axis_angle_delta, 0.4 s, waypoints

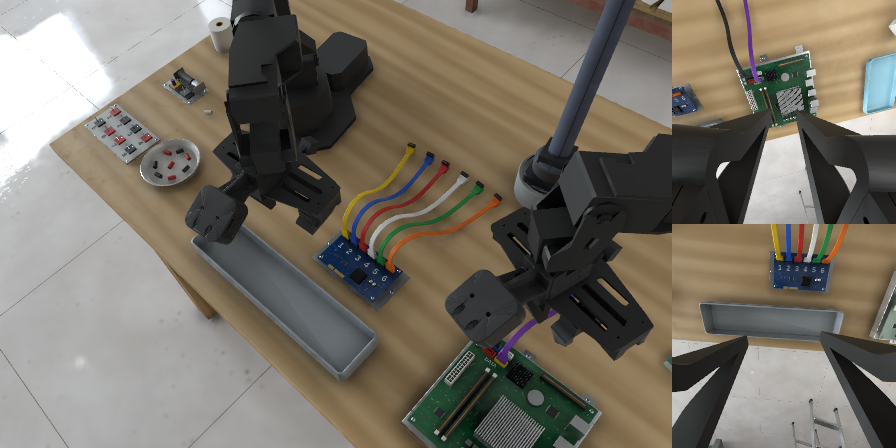R 359 -217 214, -2 -5 -100, 3 100 -5, 66. L 338 102 235, 4 8 -100, 43 90 9, 23. Camera 608 101 767, -40 -39 -83, -57 81 -11

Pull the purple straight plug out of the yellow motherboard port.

right position: 0.0 0.0 0.0
left position: -0.5 -0.7 -1.9; rotation: 0.04 0.08 -1.00 42.4
